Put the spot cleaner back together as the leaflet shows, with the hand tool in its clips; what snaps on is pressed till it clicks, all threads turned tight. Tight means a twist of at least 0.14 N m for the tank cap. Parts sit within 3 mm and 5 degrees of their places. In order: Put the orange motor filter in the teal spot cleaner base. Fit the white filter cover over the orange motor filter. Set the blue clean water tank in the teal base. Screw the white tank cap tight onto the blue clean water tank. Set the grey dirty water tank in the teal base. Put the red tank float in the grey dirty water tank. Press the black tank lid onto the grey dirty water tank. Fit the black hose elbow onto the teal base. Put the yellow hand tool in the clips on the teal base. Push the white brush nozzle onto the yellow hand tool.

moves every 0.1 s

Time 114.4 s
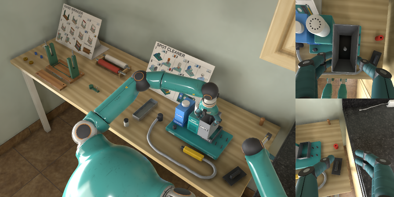C544 R615742422546576545570500428051t500465645i512534646m488534646e589704321 L572750476516597517577499436051t500534645i512465646m488465646e491698486

L522526529
L518521523
L513515516
L507507508
L502502503
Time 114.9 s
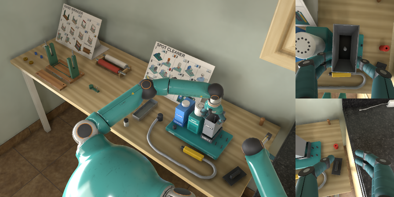C544 R615742422546576545570500428051t500465645i512534646m488534646e589704321 L581760487516597517577499436051t500534645i512465646m488465646e497707483

hold
hold
hold
L501501500500499500500
L501503500
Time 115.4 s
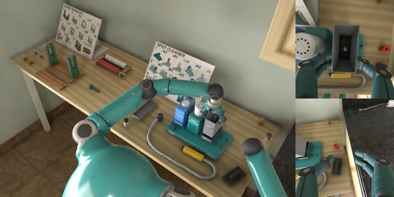C544 R615742422546576545570500428051t500465645i512534646m488534646e589704321 L581761487516597518577499437051t500534645i512465646m488465646e497707483

L501505501
L501505501500499501500
L501505501
L500505500
L500505500
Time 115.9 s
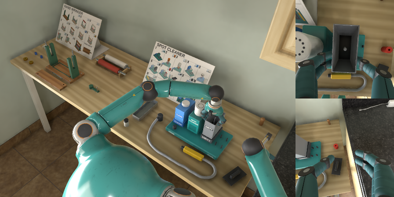C544 R615742422546576545570500428051t500465645i512534646m488534646e589704321 L581764487515597518578499438051t500534645i512465646m488465646e498709483

L500505500
L500505500
L500505500
L500505500
L500505500
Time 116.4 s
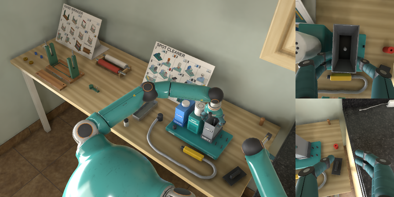C544 R615742422546576545570500428051t500465645i512534646m488534646e589704321 L581767487515597518578499438051t500534645i512465646m488465646e498710483

L500505500
L500505500
L500505499
L500505499
hold
